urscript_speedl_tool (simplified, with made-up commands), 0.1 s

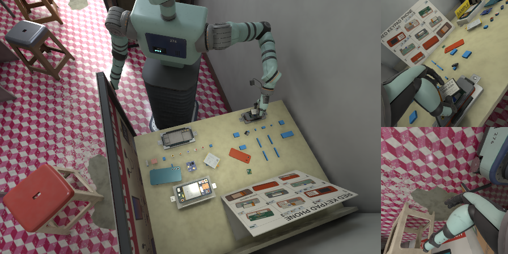R -574 1291 726, -65 27 -71, 48 87 -11, 81, tips 13 -10 103, 18 89 104, 3 90 105. L 405 882 508, -13 99 -2, -8 1 100, 18, tips 14 -19 91, 14 -60 91, 5 -37 54. Base. Camera 1759, 5 91 42, 100 -6 0

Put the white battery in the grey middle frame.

right: speedl(in_tool([0.000, 0.000, 0.000, 0.00, 0.00, 0.00]), a=5)
right: rq_move(0)
right: set_thumb([0.000, 0.000, 0.000])
right: set_index([0.000, 0.000, 0.000])
right: set_middle([0.000, 0.000, 0.000])
left: speedl(in_tool([-0.017, -0.002, 0.029, 0.08, 0.00, -0.56]), a=5)
left: rq_move(248)
left: set_thumb([0.000, 0.000, 0.000])
left: set_index([0.000, 0.000, 0.000])
left: set_middle([0.000, 0.000, 0.000])
set_base([0.000, 0.000, 0.00])
